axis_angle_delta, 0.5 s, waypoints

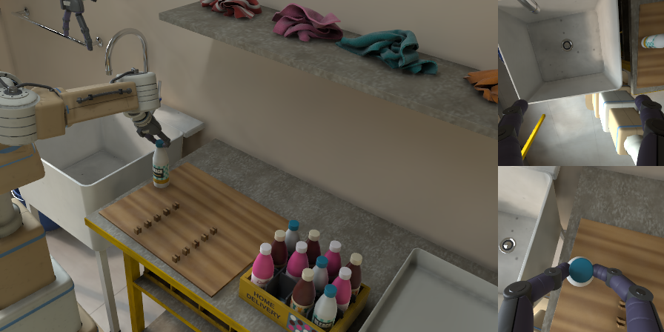R 527 -41 185, 49 15 -86, 30 -95 0, 22, tips 0 -19 145, 0 19 146. L 454 281 454, 0 0 -100, 0 -100 0, 126, tips 0 75 146, 0 -74 147. Base. Camera -252 -1133 1051, 61 54 -58, 70 -71 7

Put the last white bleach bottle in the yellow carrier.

right position: -0.4 -2.5 6.4; rotation: 0.19 -0.31 -0.93 0.4; gripper: 0.7; thumb: 0.0 2.0 -0.9; index: 0.0 -3.0 -1.4
left position: 0.0 0.1 0.0; rotation: 0.43 -0.87 0.23 0.1
base: 0.0 0.0 0.0
